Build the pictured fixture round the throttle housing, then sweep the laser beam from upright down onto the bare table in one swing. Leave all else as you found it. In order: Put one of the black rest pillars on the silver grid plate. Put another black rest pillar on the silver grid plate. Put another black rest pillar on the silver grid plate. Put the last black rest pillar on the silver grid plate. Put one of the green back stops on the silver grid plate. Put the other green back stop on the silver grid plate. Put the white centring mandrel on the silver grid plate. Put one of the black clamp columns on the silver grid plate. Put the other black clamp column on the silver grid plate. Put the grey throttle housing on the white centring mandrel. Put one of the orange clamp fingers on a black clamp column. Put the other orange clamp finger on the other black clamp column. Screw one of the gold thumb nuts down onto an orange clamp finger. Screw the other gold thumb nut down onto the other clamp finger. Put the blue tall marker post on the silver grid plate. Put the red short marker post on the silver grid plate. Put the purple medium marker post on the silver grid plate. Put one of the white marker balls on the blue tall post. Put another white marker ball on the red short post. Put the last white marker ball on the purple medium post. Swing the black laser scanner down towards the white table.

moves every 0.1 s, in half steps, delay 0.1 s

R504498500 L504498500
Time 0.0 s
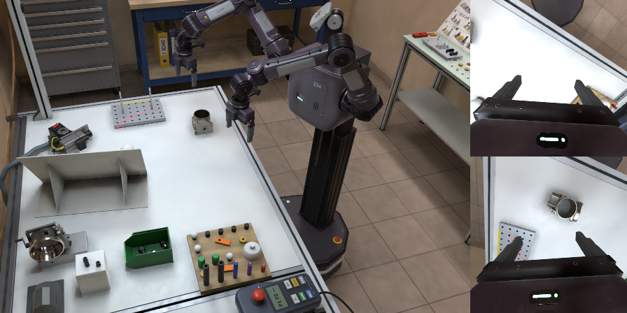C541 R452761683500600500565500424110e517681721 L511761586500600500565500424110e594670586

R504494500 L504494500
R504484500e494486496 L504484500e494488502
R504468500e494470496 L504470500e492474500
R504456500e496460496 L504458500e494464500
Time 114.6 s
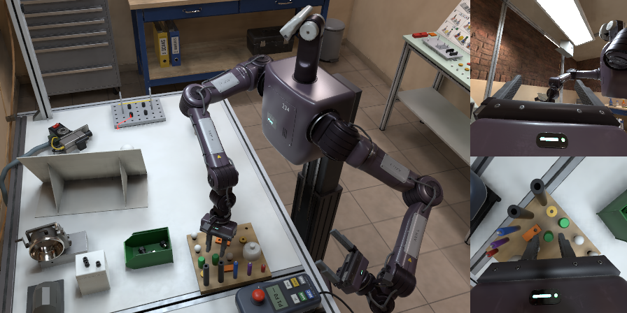C541 R493804475490597476408500538039e474705553 L569739437427443538547500588110e648733484

R500540502500500500500
R500524504
hold
hold
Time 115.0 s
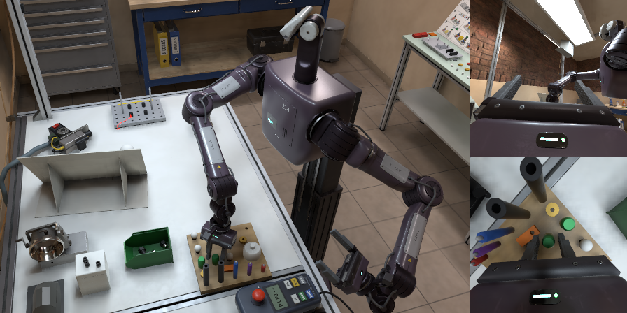C541 R492811474490597476408500538039e475708552 L569739437427443538547500588110e648733484

R502498504500500500477
hold
hold
hold
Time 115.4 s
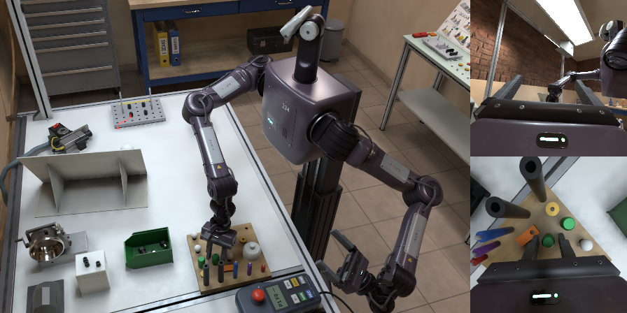C541 R493811475490597476408500538037e475708552 L569739437427443538547500588110e648733484

hold
hold
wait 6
R502478502
R500456506
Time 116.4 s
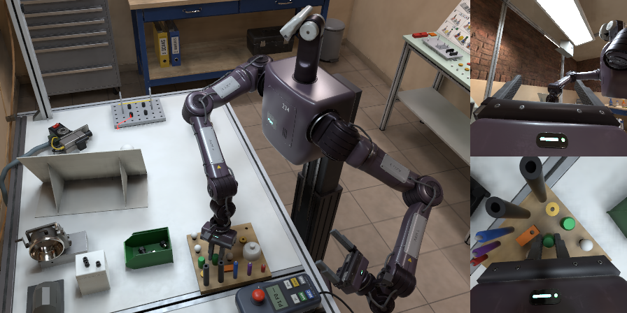C541 R493811475490597476408500538024e475707552 L569739437427443538547500588110e648733484

R489436517500506500500
R474424534500514500500
R450418559500524500500e461448552
R433422580500532500500e456450567
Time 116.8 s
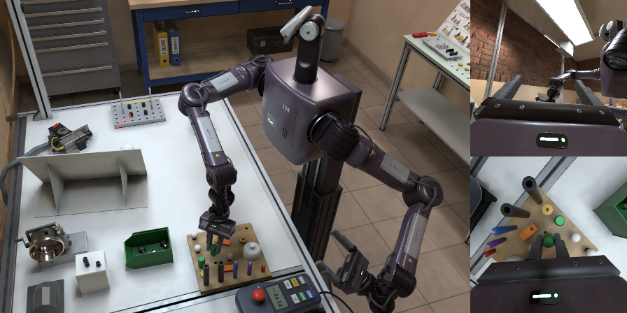C541 R489796479489597477411500545024e468698560 L569739437427443538547500588110e648732484

R426426592500536500500e457456579
R426430596500538500500e463460586
R426432596500538500500
R428432598500538500500
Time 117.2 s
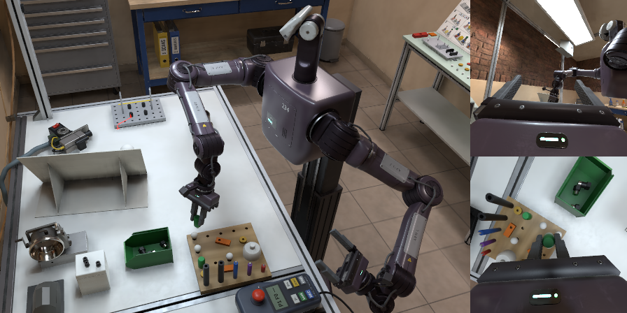C541 R472780499483596480426501567024e459688581 L569739437427443538547500588110e648732484

R430432598498538500500e486458597
R432432598494538500500e498446602
R434430600488538499500e502462620
R436430600480536499500e509488639
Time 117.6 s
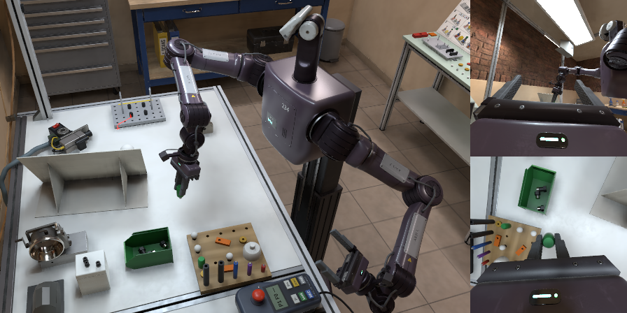C541 R457765519477596482448504585024e457679605 L569739437427443538547500588110e648732484

R438432598472534500500e525502652
R438432598468534504500
R440430596462536506500
R442430597459536507500
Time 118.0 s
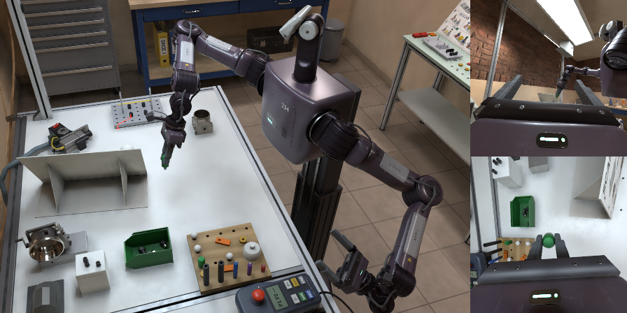C541 R443750540470590468472524593024e466683640 L569739437427443538547500588110e648732484

R441442603463536508500
R441464613472536506500
R442498619488538503500
R446532621504538496500
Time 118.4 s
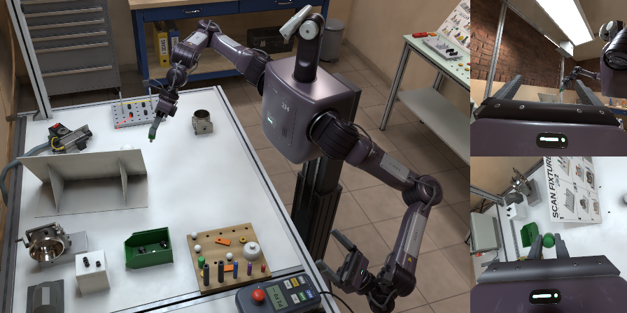C541 R431740560457579457492545589024e480694661 L569739437427443538547500588110e648732483

R452554621517538489500
R458562622521536485500
R462564622521536483500
R466566624519536483500
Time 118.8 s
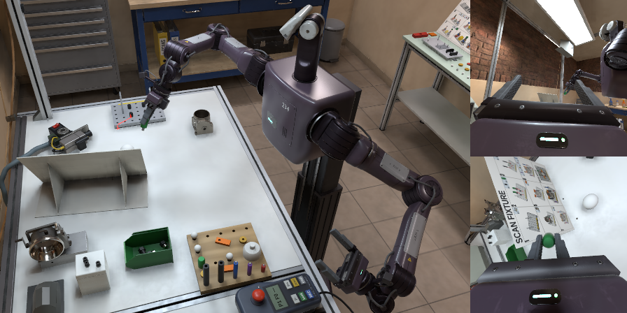C541 R420750586452585476520537591024e488700667 L569739437427443538547500588110e648733483

R470564624519536483500
R472562625517536481500
R474562621515536481500
R476564621513536483500
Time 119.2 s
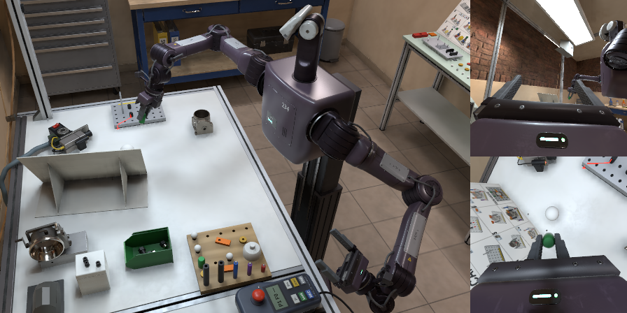C541 R412766617463593503552518584024e488701667 L569739437427443538547500588110e648733483

R478562621511536485500
R482562621509538485500
R485562619505538486500
R487562619503536490500e479498485
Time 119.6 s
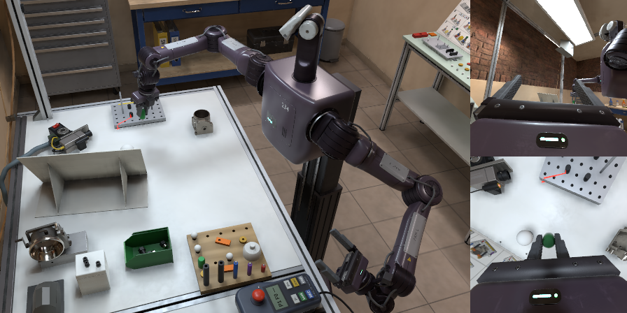C541 R407781643479596518575504566024e484701665 L569739437427443538547500588110e648733484

R487560619502536494500e477498485
R489558618502536498500e473500478 Le498498498
R491554608502534500500
R490546592502530502500
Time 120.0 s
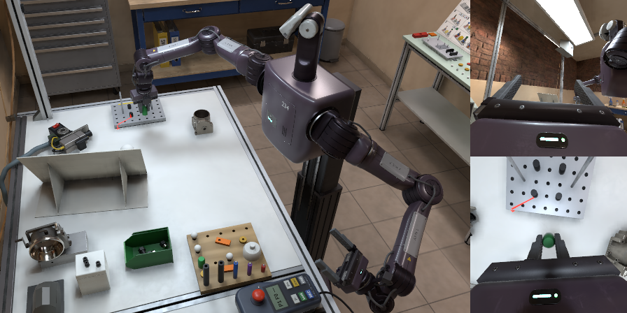C541 R404794670489597523590500543024e479701660 L568739437427443538547500588110e648732483

R494538564502520500500
R498528534500512500500
R499522512
R502518504
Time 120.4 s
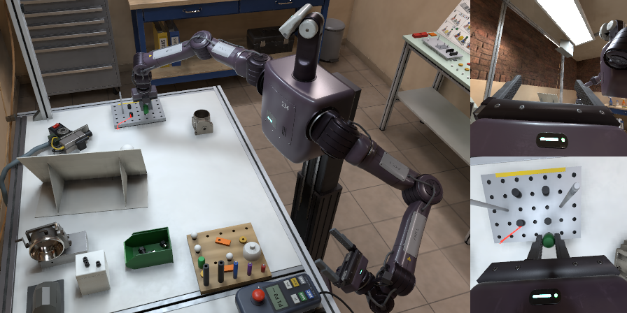C541 R402802682493597525595499531024e475704656 L568739437427443538547500588110e648732483

R502510500
R502502500
hold
hold
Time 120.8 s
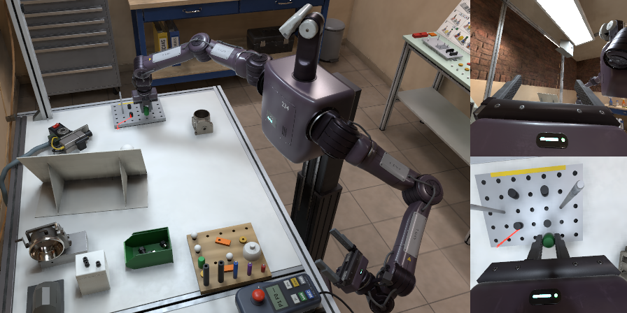C541 R402805682492597525595500530024e474705654 L568739437427443538547500588110e648732483

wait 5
R504498496
hold
R502496498
hold
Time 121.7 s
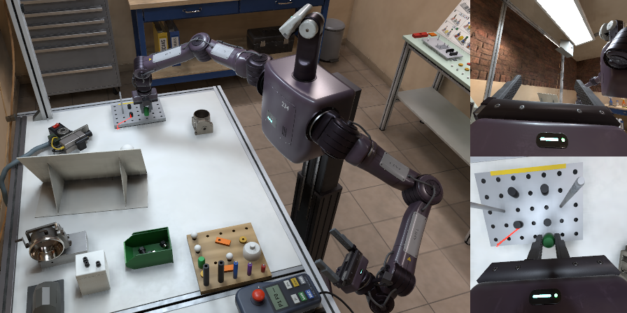C541 R402805682492597525595500530024e474705655 L568739437427443538547500588110e648732483

hold
hold
R502500500
R502502500
R502506500
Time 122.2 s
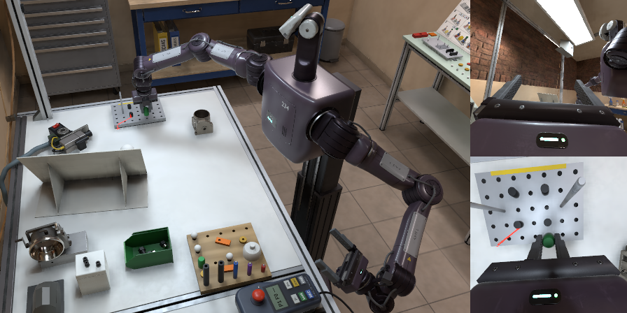C541 R402805682492597525595500530024e474705655 L568739437427443538547500588110e648732483

R502508500
R502508500
R502508500
R502508498
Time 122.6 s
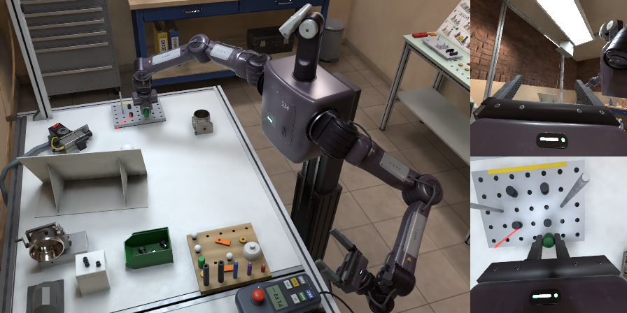C541 R402807682493597525595500530024e473706653 L568739437427443538547500588110e648732483

R504510500
R504510500
R502508500
R502508500
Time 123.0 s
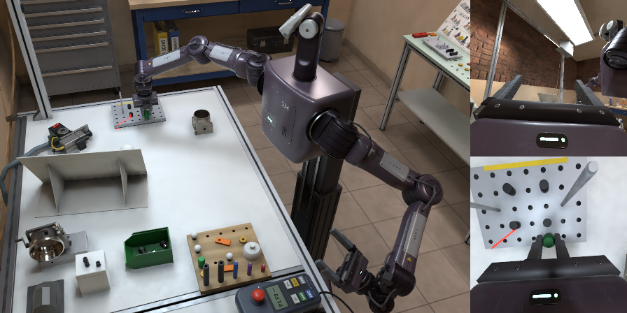C541 R402810682492597525595500530024e472708653 L568739437427443538547500588110e648732483

R502508500
R502498500
hold
R502498500
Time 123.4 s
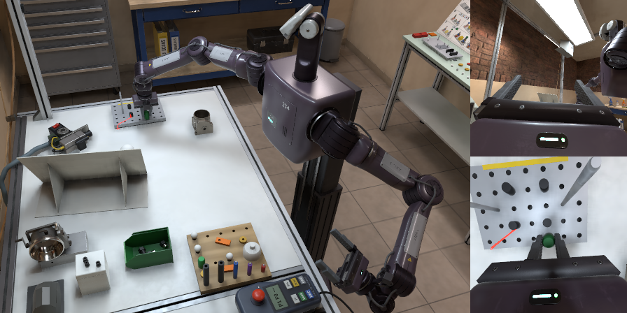C541 R402810682492597525595500530024e472708652 L569739437427443538547500588110e648732483

hold
hold
hold
R502498500500500500511
hold
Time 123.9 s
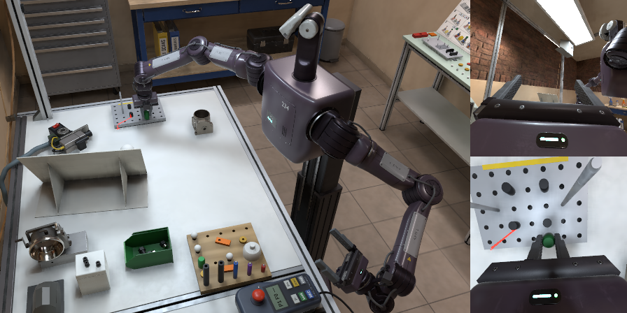C541 R402810682493597525595500530024e472708652 L569739437427443538547500588110e648732483

hold
hold
hold
hold
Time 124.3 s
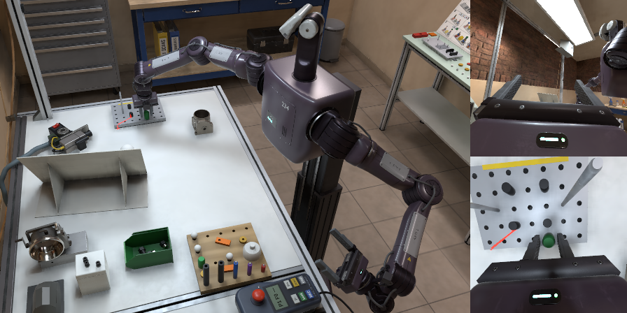C541 R402810682493597525595499530035e472708652 L568739437427443538547500588110e648732483

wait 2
R502478498
R502458496
R503444482500494502500
R506436460502488502500
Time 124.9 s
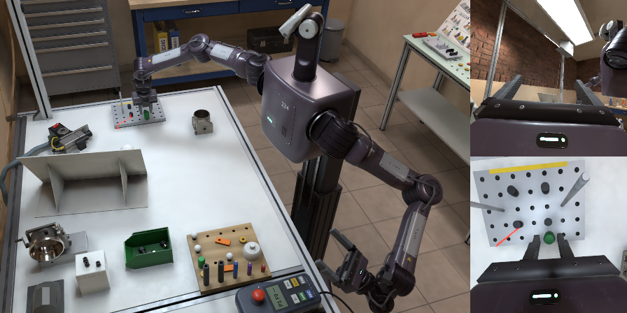C541 R402805681492597525595500531035e473706654 L568739437427443538547500588110e648732483

R507432426502478502500
R506434398502468500500
R507436384502464502500
R509436380502462504500
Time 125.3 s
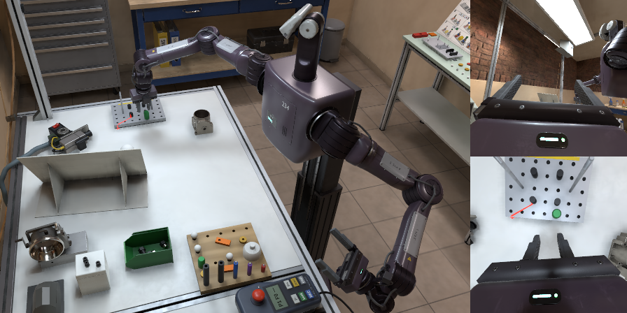C541 R403789660485596524586501552035e482701662 L569739437427443538547500588110e648732483

R513436381502462504500
R515438383500464506500
R515438383497464510500
R517438381495464514500
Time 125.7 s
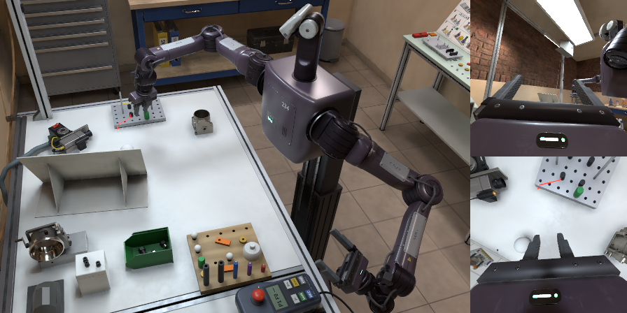C541 R406775634473595518567505574035e484700664 L569739437427443538547500588110e648732483

R519436381491464517500
R521436381489466519500
R523436381487466521500
R524436379487464521500
